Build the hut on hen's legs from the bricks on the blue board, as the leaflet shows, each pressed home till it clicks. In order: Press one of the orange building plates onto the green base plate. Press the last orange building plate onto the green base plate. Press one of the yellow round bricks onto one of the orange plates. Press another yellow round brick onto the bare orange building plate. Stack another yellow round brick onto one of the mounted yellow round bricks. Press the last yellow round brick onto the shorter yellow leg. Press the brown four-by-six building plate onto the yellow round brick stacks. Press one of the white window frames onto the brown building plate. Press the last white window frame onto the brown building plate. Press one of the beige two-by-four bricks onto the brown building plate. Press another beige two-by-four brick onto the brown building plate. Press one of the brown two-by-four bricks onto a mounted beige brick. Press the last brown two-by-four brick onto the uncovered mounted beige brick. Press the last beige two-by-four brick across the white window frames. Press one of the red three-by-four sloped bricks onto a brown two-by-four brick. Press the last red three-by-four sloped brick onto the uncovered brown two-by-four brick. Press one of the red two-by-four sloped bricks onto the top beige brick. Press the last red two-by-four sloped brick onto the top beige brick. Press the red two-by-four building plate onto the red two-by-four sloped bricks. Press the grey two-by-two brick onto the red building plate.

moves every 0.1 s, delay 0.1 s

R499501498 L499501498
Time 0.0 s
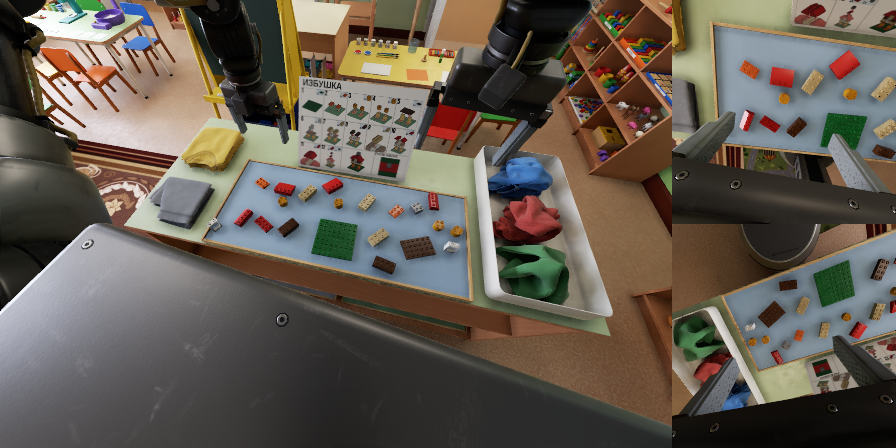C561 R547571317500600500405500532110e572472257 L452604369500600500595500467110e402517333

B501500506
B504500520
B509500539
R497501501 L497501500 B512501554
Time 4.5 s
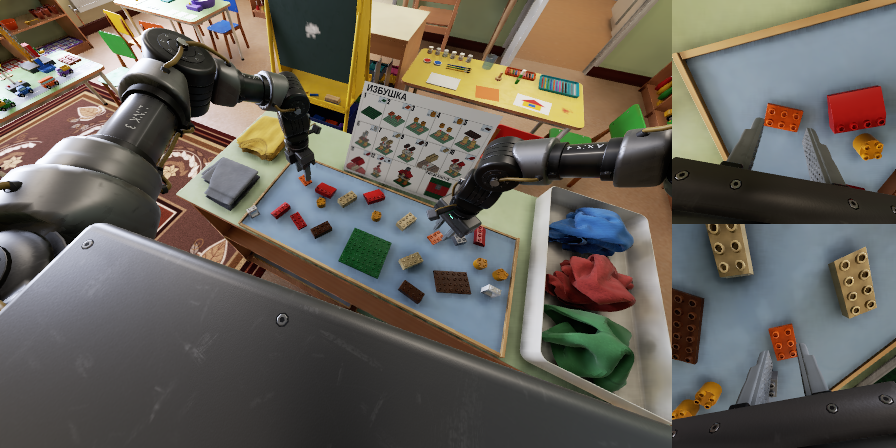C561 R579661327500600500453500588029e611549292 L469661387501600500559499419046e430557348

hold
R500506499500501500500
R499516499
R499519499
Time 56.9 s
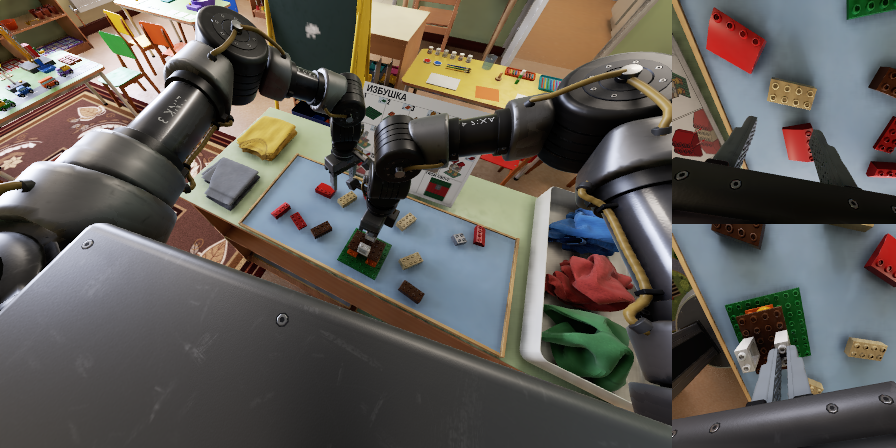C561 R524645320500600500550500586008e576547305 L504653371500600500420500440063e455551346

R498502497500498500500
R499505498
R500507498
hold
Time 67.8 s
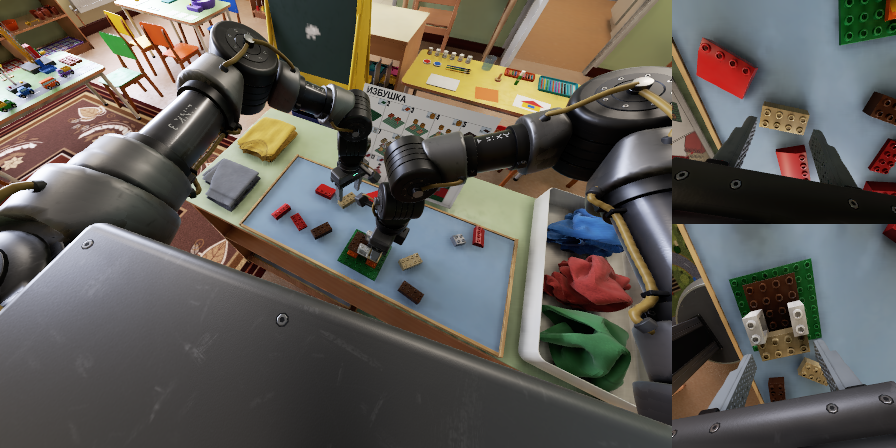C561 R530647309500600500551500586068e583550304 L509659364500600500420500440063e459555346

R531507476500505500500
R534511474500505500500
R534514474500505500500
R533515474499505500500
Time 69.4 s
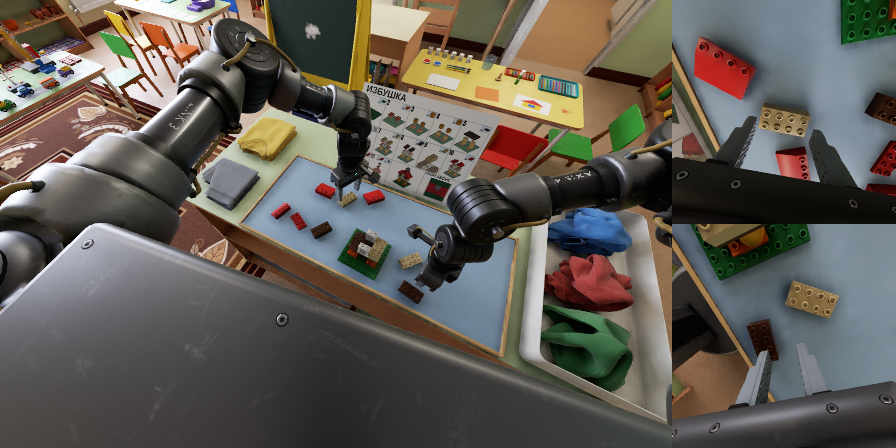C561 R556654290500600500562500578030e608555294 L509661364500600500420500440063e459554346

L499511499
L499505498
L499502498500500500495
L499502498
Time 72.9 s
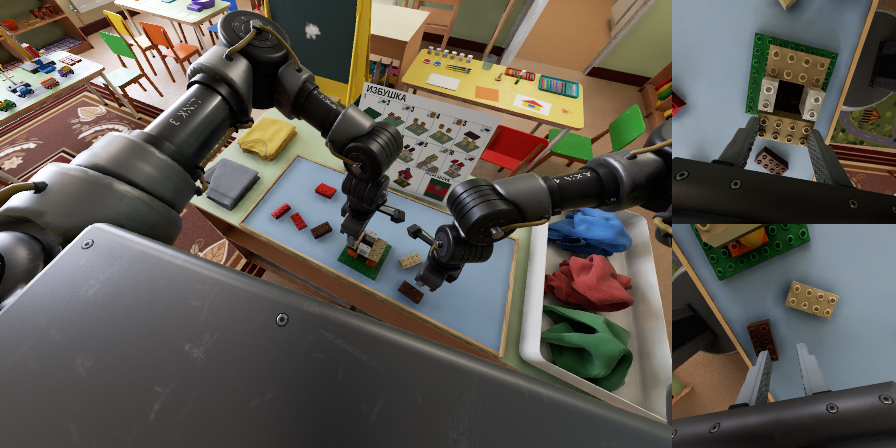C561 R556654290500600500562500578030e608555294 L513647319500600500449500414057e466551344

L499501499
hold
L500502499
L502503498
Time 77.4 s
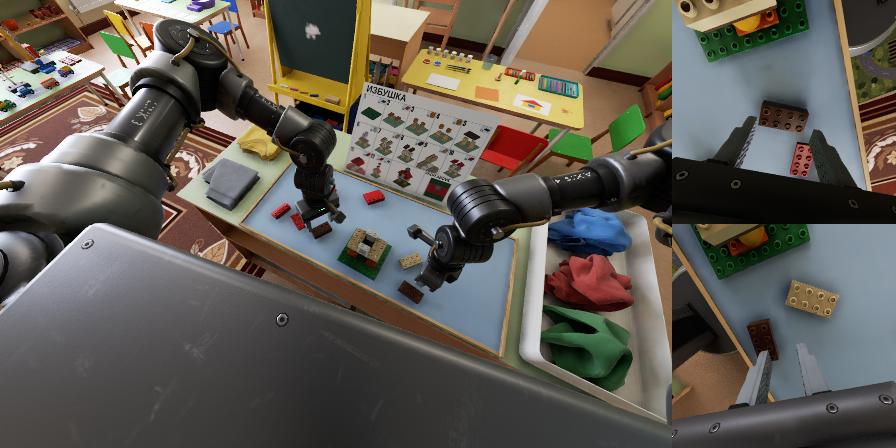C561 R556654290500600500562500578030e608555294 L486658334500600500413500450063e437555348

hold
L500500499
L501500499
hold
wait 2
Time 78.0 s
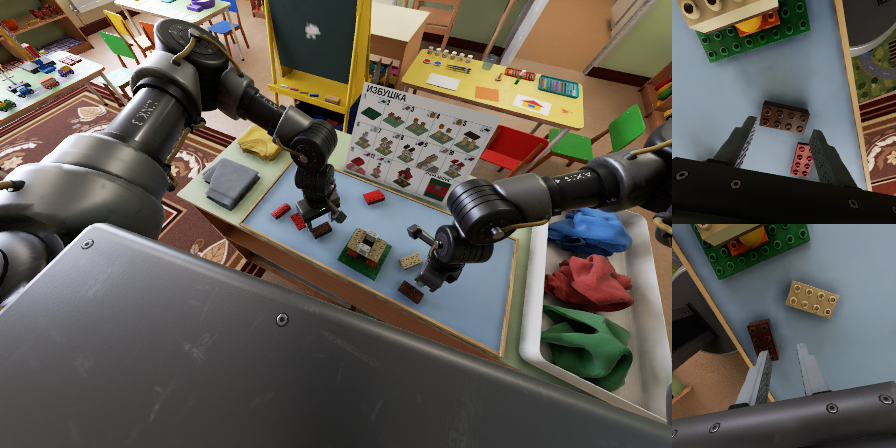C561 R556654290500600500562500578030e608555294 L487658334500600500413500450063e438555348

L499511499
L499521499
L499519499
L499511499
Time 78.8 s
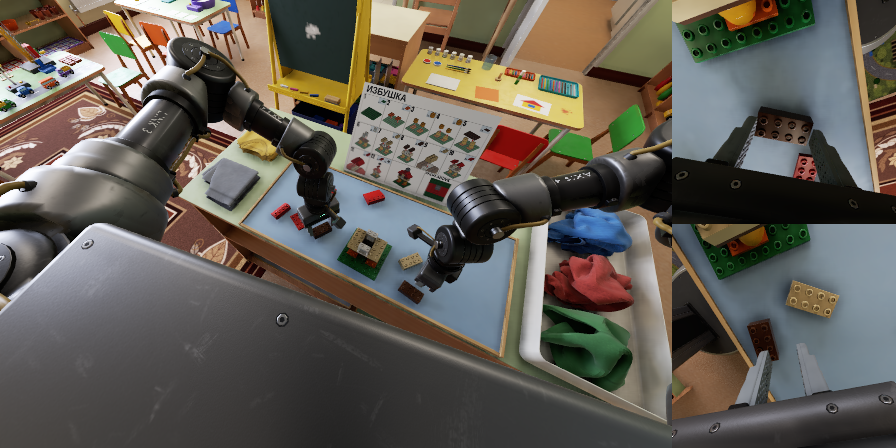C561 R556654290500600500562500578030e608555294 L486665334500600500413500450062e438560348

L499503499
L499503499500500500460
L499503499500500500460
L499503499500500500490
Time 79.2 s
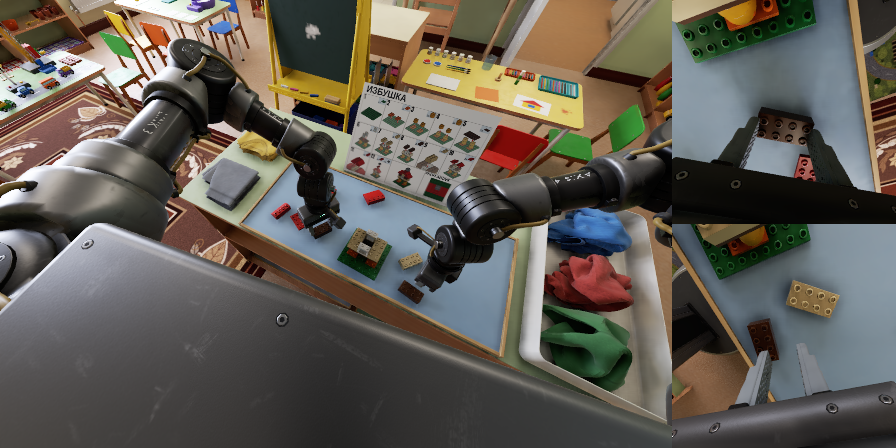C561 R556654290500600500562500578030e608555294 L486665334500600500413500450057e438561348

L499502499500500500490
L499499499500500500490
L500491498500499500500
L502481497500498500500
L510470493500494500500e510478501
L519463488500490500500e520473499
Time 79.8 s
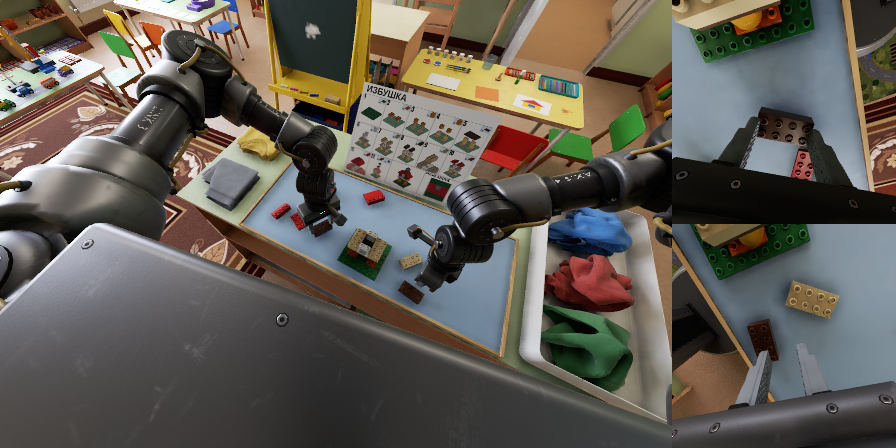C561 R556654290500600500562500578030e608555294 L487660333500600500415500448057e438558348

L529461483500485501500
L536462479500481501500
L539470477500479500500
L537480477500480500500
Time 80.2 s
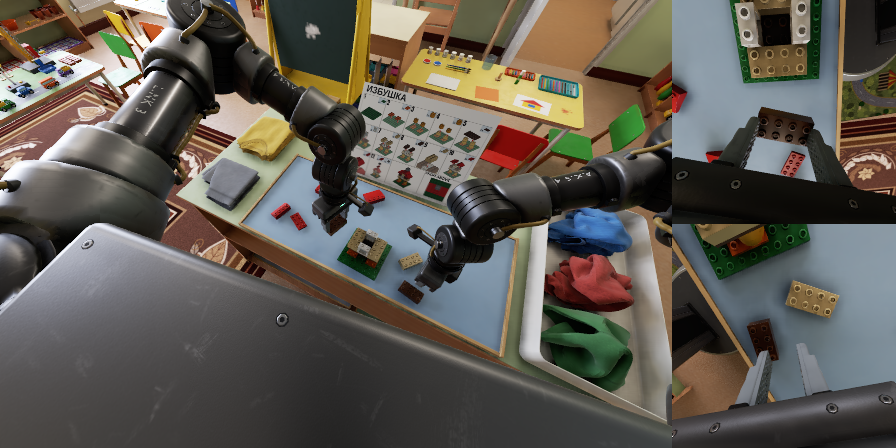C561 R556654290500600500562500578030e608555294 L500643326500600500429500430057e449546347

L531494481500483500500
L524503485500486500500
L514508491500491499500
L506507496
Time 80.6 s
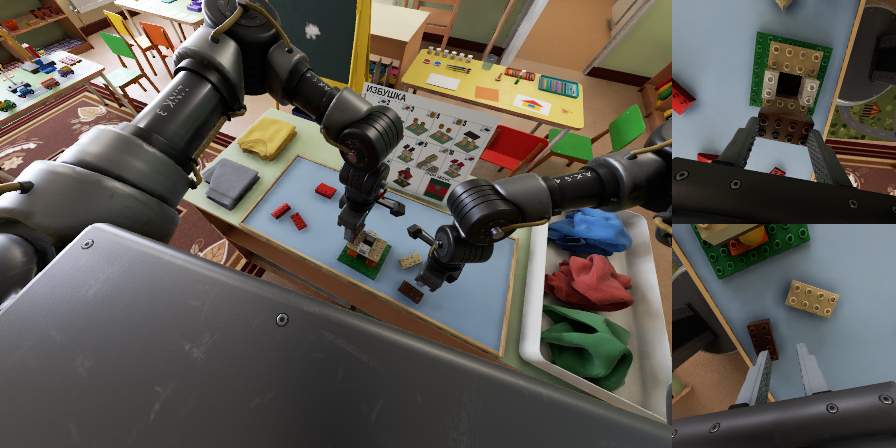C561 R556654290500600500562500578030e608555294 L512641319499600500447500415057e463545344

Le500502500
hold
hold
hold
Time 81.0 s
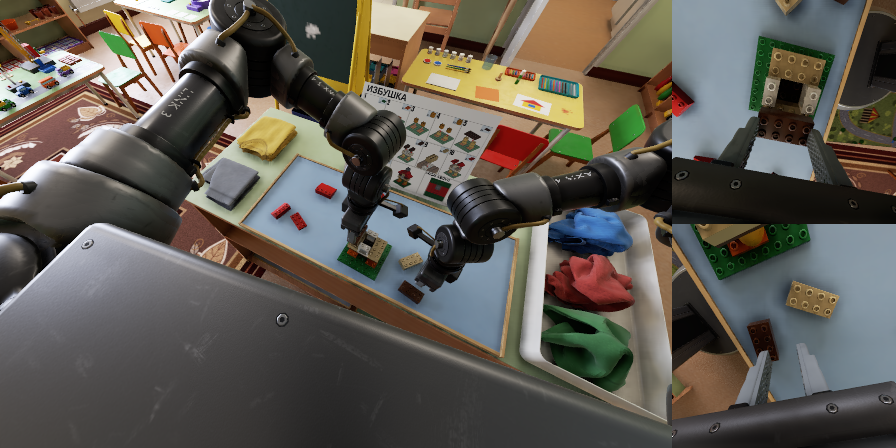C561 R556653290500600500562500578030e608555294 L513642319500600500448500414057e466546344

L501503498
L502505497
L501505497
L500505498
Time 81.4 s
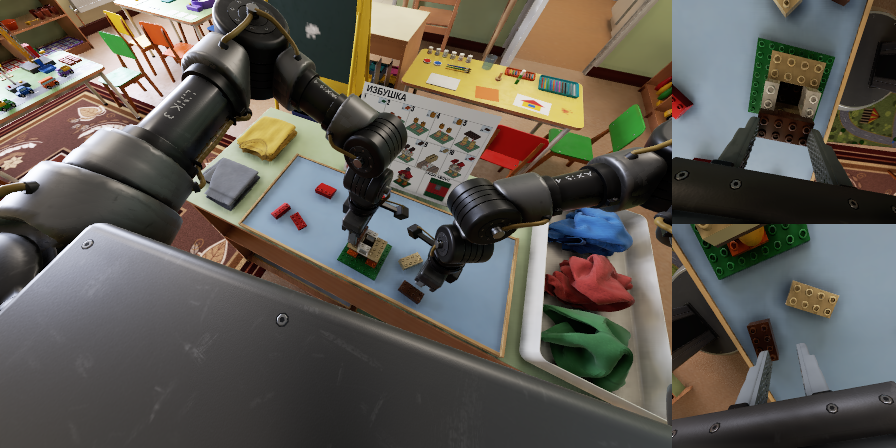C561 R556654290500600500562500578030e608555294 L514643319500600500448500414057e466547344

L500506498
L499505498500499500500
L499503497500498500500
L499501497500498500500
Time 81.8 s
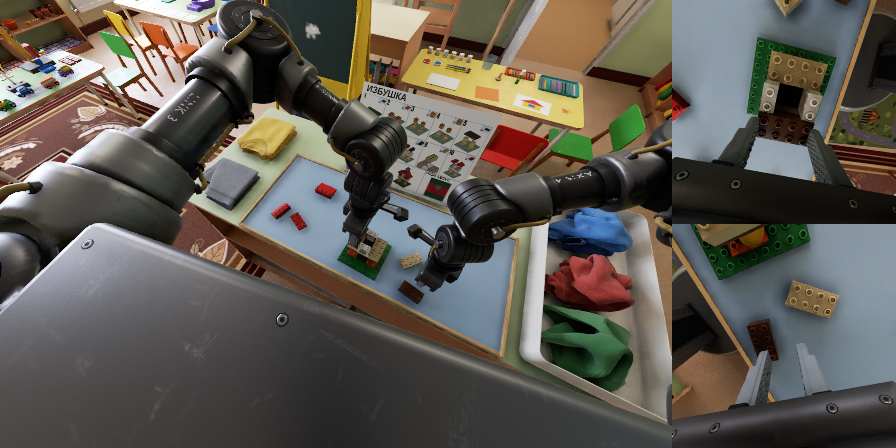C561 R556654290500600500562500578030e608555294 L514645318500600500449500414057e467548344

L498501498500501500500
L498501500500504500500
L499501501500502500500
L502501500500499500500
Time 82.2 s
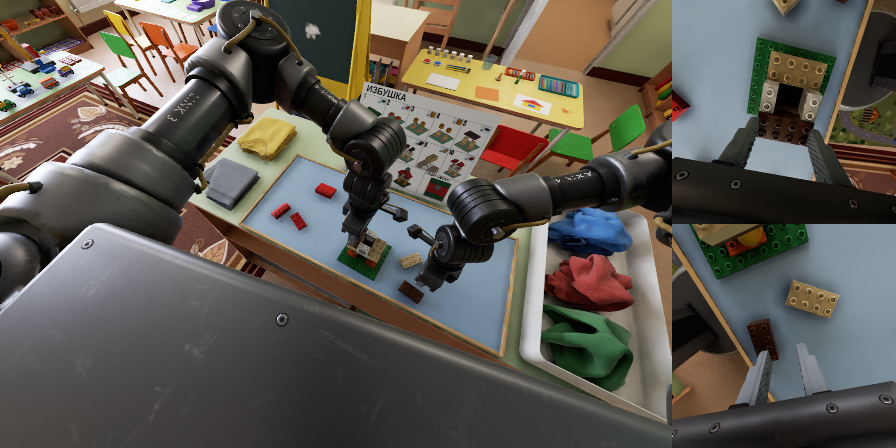C561 R556654290500600500562500578030e608555294 L514645318500600500447500415057e466548344

L501505499
L499508499
L498511499
L497514499
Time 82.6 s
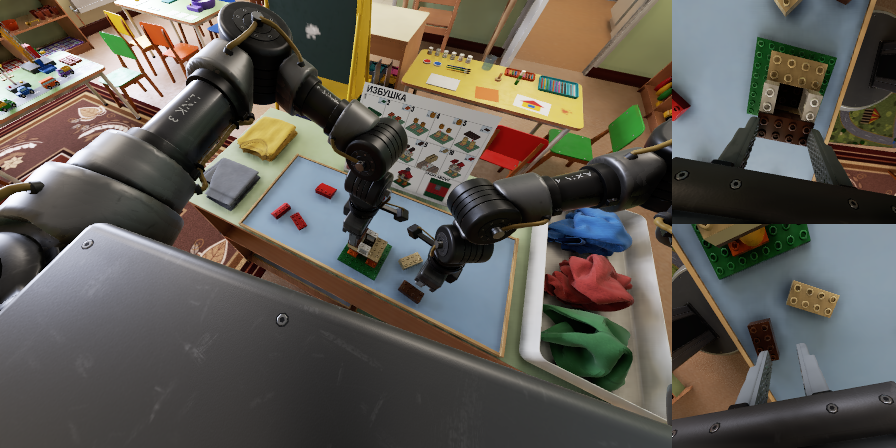C561 R556654290500600500562500578030e608555294 L514645319500600500448500414057e467549344

hold
hold
L498507499
L499502499
L499501499
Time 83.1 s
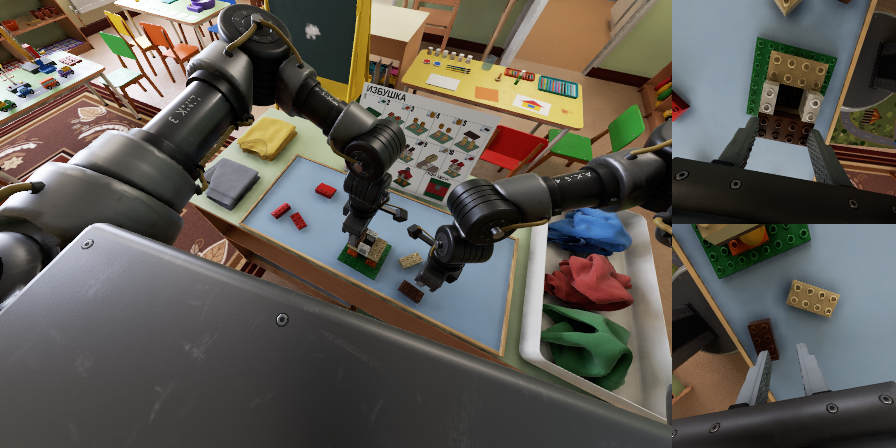C561 R556654290500600500562500578030e608555294 L514646319500600500448500414057e466549344

L499501499500500501512
L499500499
hold
L499498499
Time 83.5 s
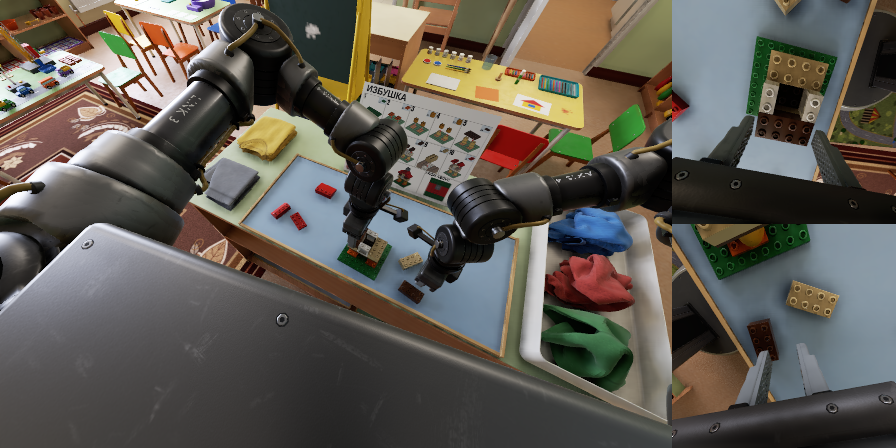C561 R556653290500600500562500578030e608555294 L514646319500600500448500414069e467549344

L499496499
R497500496 L499491499500499500500
R495501493 L497487502500496500500
R491505488 L493489511500489499500
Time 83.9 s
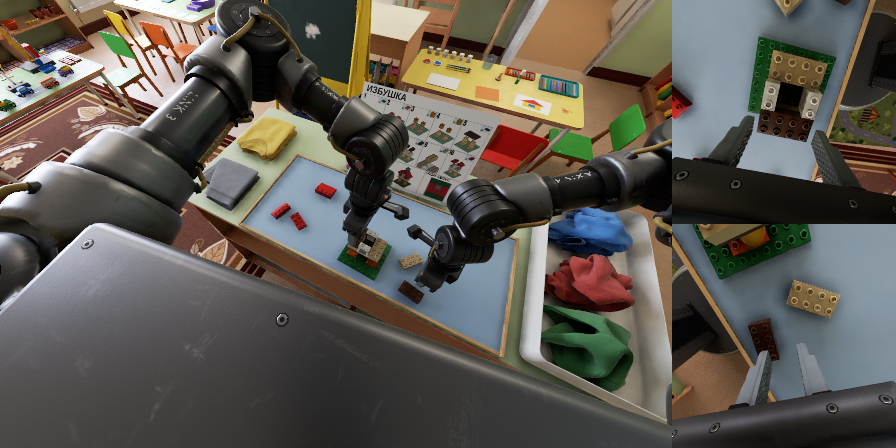C561 R556653289500600500562500578030e608555294 L514643319499600500449500414069e467547343

R489509485 L488495522500480499494e479496505
R490510487 L481501535500470500500
R493509491 L477505544500462500500
R496506494 L475510547500459500500
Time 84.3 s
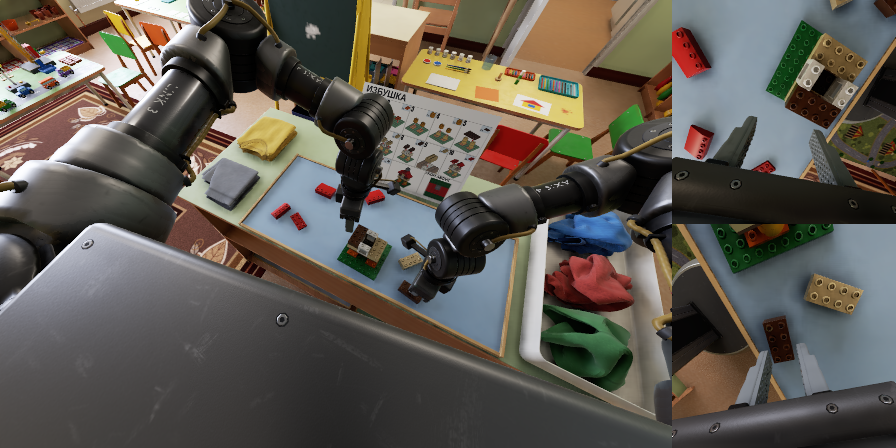C561 R552657285500600500562500578030e603559296 L509641330500600500481500402063e458545346

L474513548500458500500
L475515547500458500500
L475516547501458500500e479517502
L475518547501458500500e485517501
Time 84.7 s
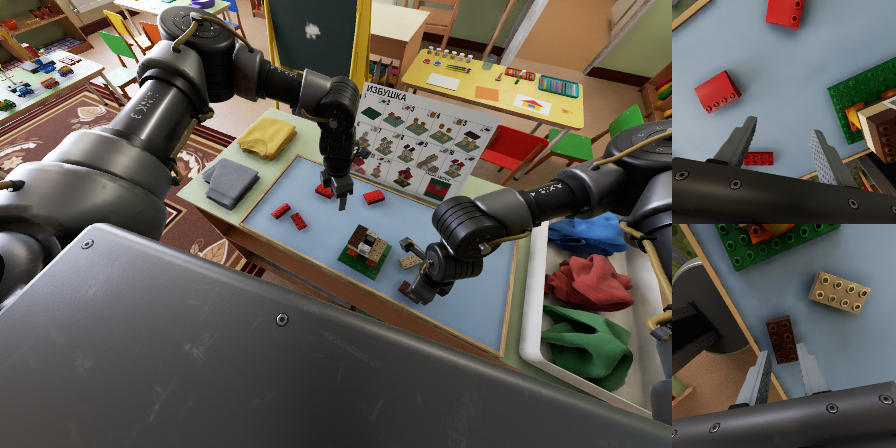C561 R552658284500600500562500578030e602561296 L498646351500600499541499409063e444551348

L476519545501460500500e492517501
L479520539501466500500
L484519529501474500500
L492515515501485500500
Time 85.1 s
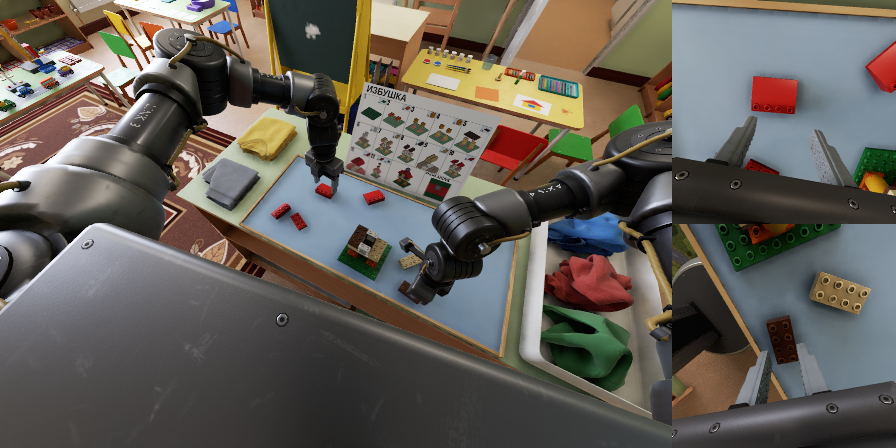C561 R552658284500600500562500578030e602561296 L489654369500600500582500443063e437557348

L497510506501494500500
L499505500500499500500
hold
L500500498
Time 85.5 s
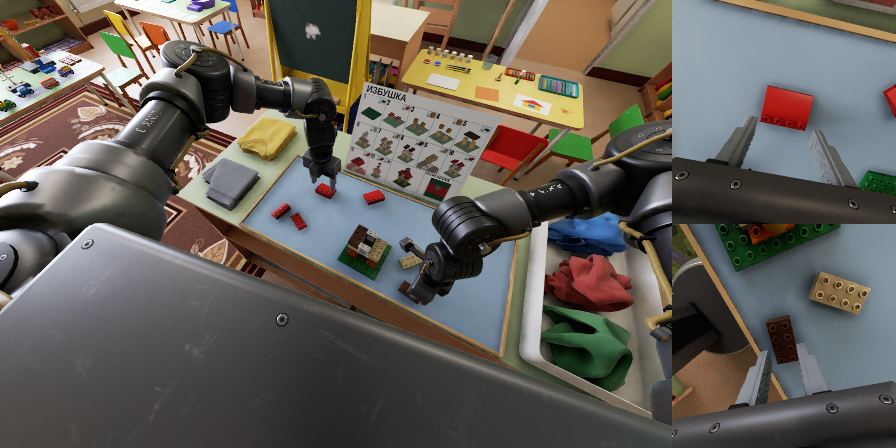C561 R552658284500600500562500578030e602561296 L487658372500600500587500451063e437561348

L500500498
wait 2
R499511499500501500500
R498521500
R499519499500501500500
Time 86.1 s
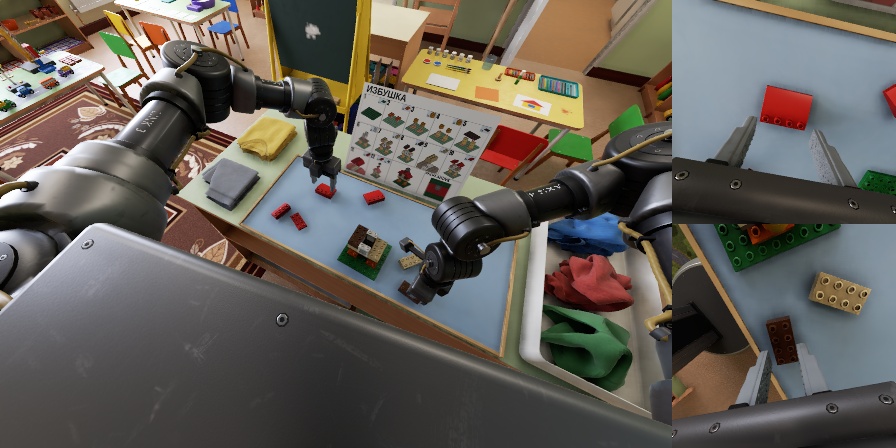C561 R552659284500600500563500578030e603562296 L488658372500600500587500451063e437561348

R499511499
R499505499
R499502498500500500495
R499502499
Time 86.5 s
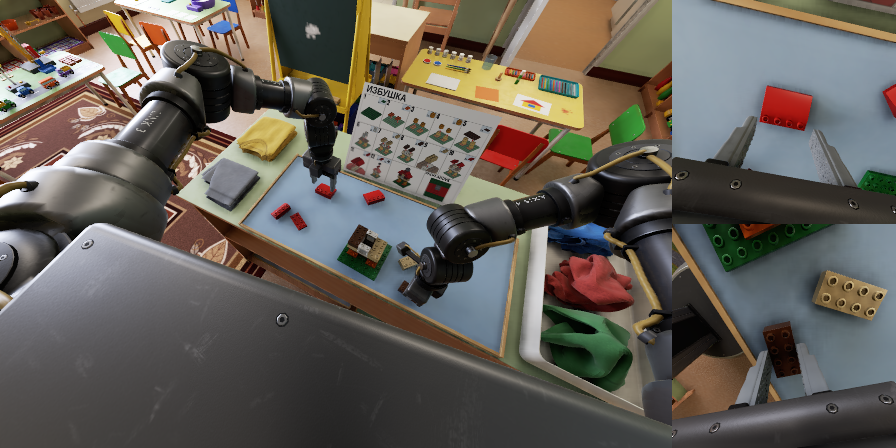C561 R551665284500600500563500578030e603567295 L488658372500600500587500451063e437561348

R499503499
R499503499
R500503499500500500474
hold
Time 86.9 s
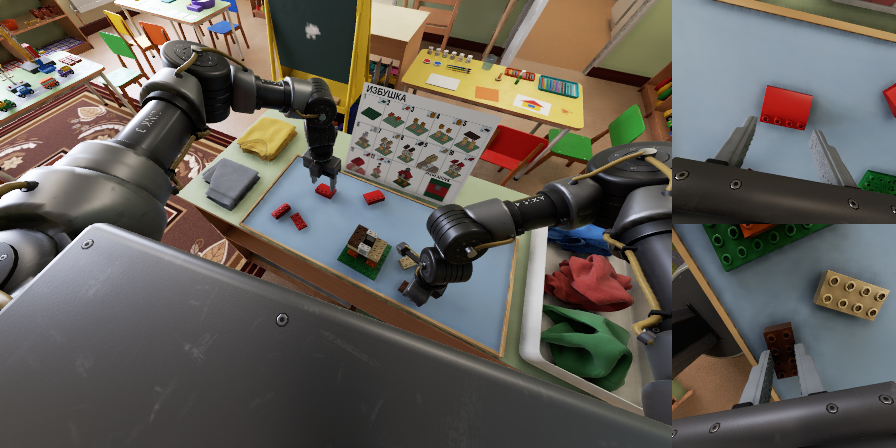C561 R551665284500600500563500577025e603568295 L488658372500600500587500451063e437561348

hold
R500502499
R500500499
R499495499500501500500
R498489500500503500500
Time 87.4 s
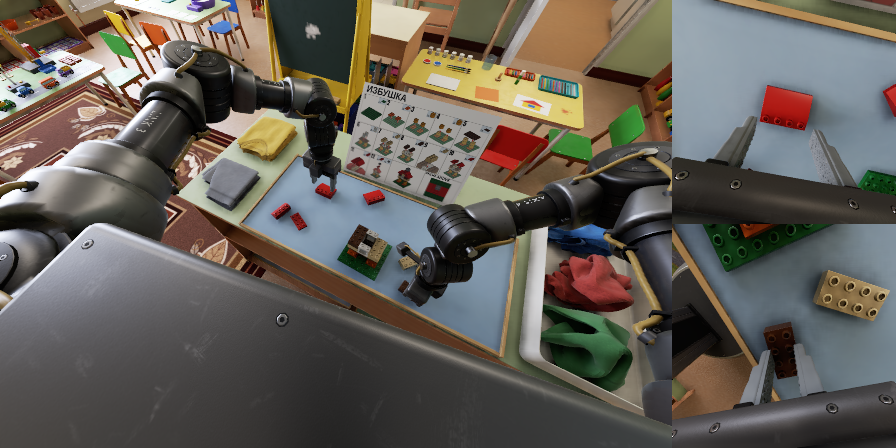C561 R552665284500600500563500578024e603568295 L488658372500600500587500451063e437561348

R493482504500509499500
R489477510500518499500
R484473516500527500500
R481471520500533500500e488471507
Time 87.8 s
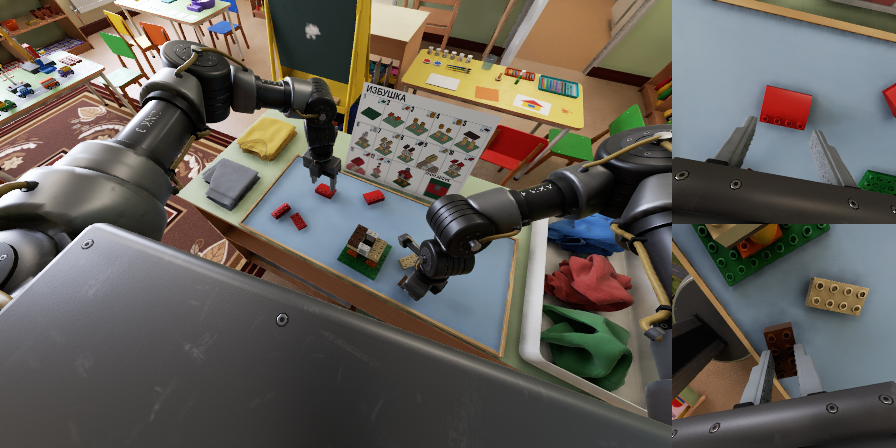C561 R549658287500600500574500568024e601561297 L488658372500600500587500451063e437561348

R480471522500536500500
R479471522500537500500
R478473522500538500500
R479475522500538500500e485481503
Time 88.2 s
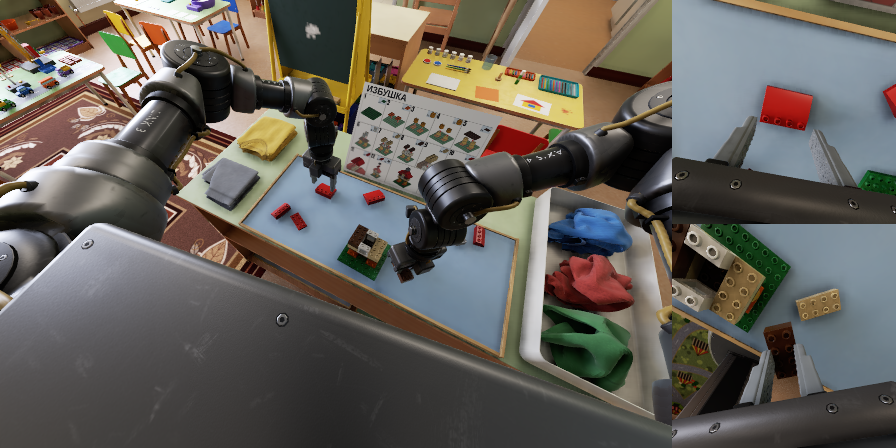C561 R541645296500600500597500524024e595550300 L488658372500600500587500451063e437561348

R479481521500538500500e481477503
R480488521501536500500e481484504
R482499518501531500500e484498504
R486509513500523500500e489512504
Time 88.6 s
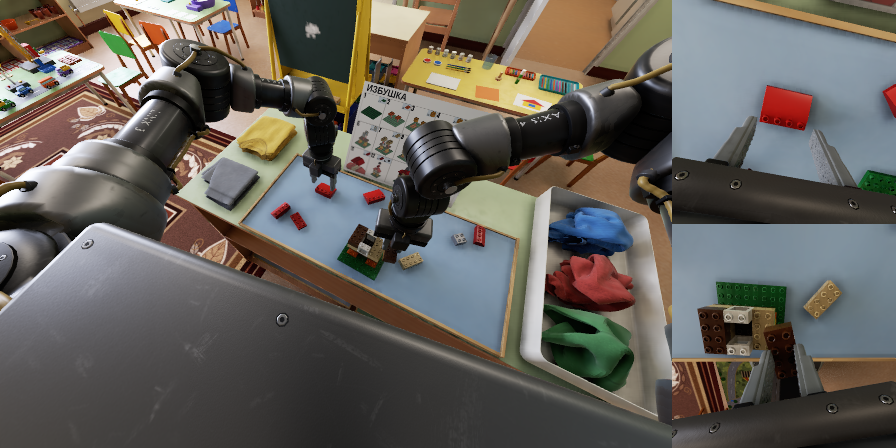C561 R533637306500600500595500469024e586540302 L488658372500600500587500451063e437561348

R493515506500513500500e495515503
R497514503500506500500e499514502
R499510499
hold
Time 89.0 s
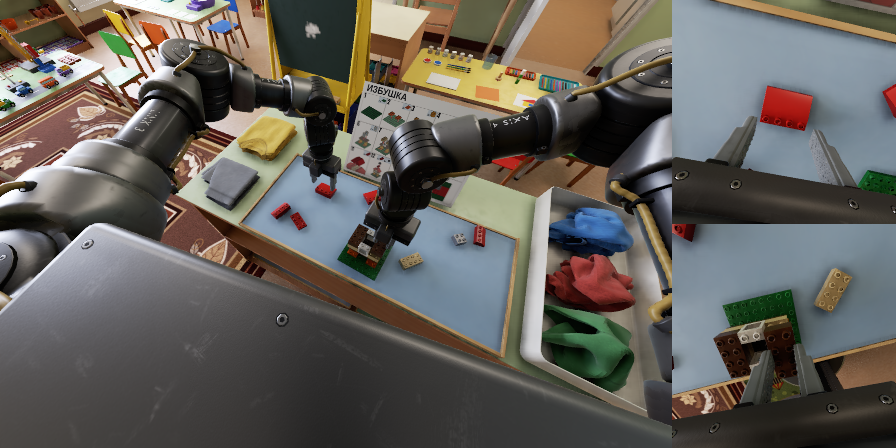C561 R529641310500600500586500448024e582544303 L488657372500600500587500451063e437560348

hold
hold
R498503500
R497505500
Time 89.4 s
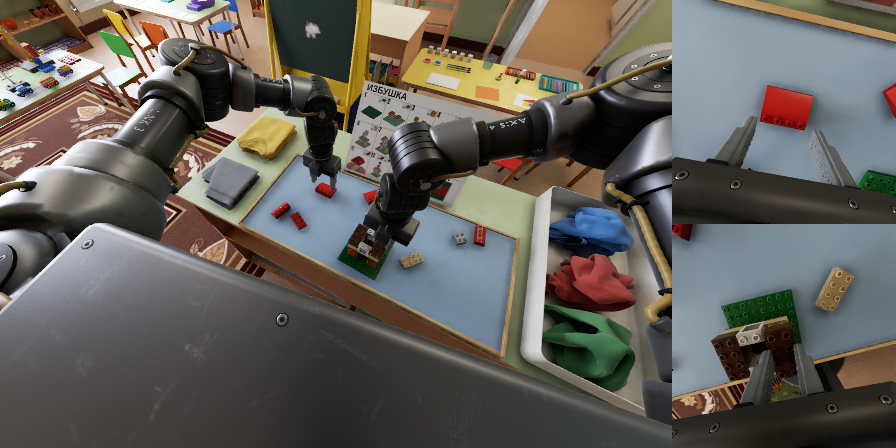C561 R529641310500600500585500448024e582544303 L488657372500600500587500451063e437560348

R497505500
R498505500
R499505499
R499505499
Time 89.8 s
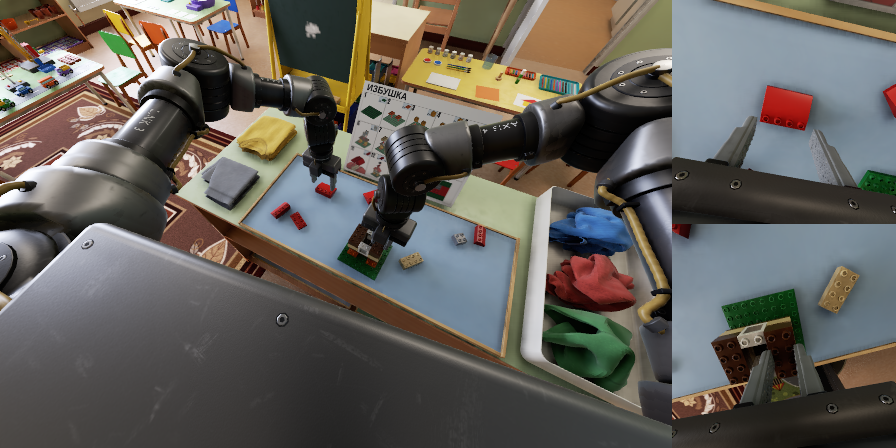C561 R528643310500600499586500448024e581546304 L488657372500600500587500451063e437560348

R500503500501499500500
R500501500501498500500
R500501499500501500500
R501501497500504500500
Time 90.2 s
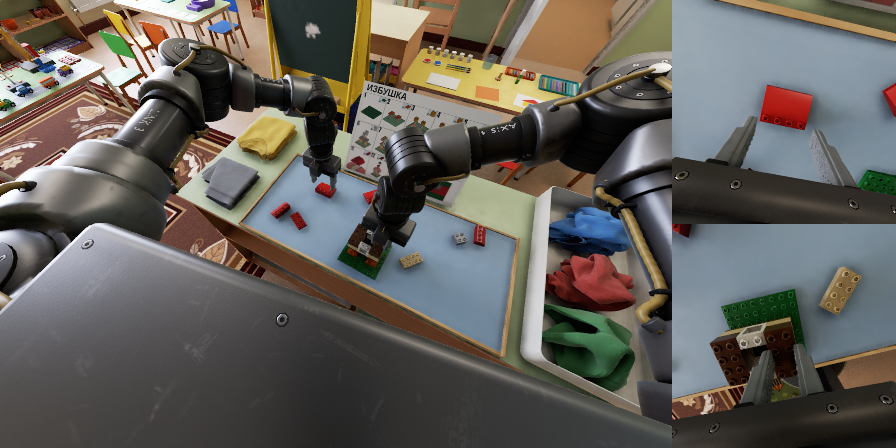C561 R528644311500600500586500449024e581547304 L488657372500600500587500451063e437560348

R499501497500502500500
R497502497500499500500
R498505498
R499509498
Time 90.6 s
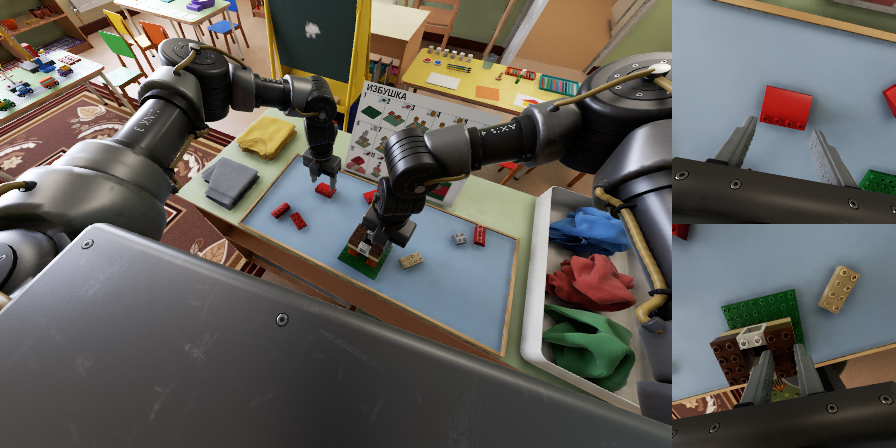C561 R528644310500600500585500447024e581547304 L488657372500600500587500451063e437560348

R500512498
R500514498
R500513498
hold
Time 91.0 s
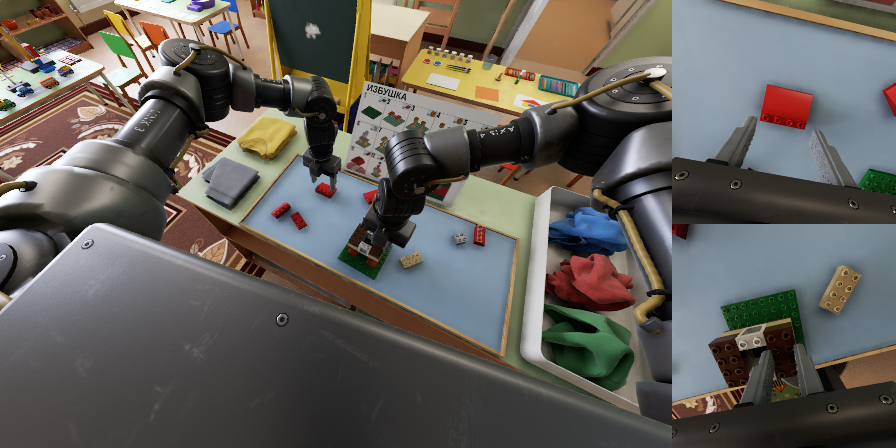C561 R528645311500600501585500447024e581548304 L488657372500600500587500451063e437560349

hold
R500507498
R500503499
R500501499
R500501499500499500512
hold
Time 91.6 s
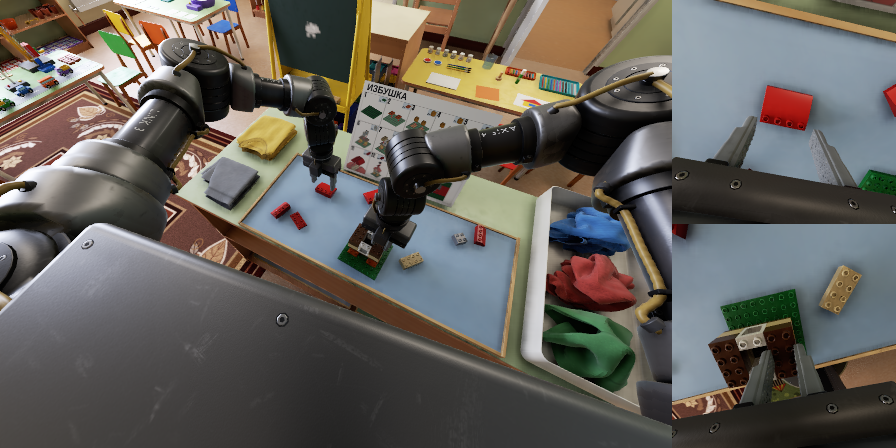C561 R528645310500600500585500448024e582548304 L488657372500600500587500451063e437560348

R499500498500500499500
R499498498
R499495499500500500526
R500492499500499500500
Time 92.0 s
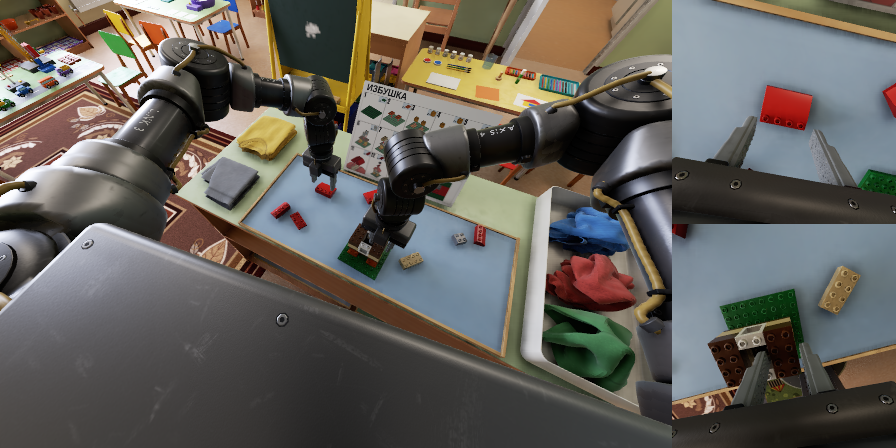C561 R528644310500600500585500448036e581547304 L488657372500600500587500451063e437560348

R503489498500497500500
R510487497500490500500
R518489496500481500500
R528496495500472500500
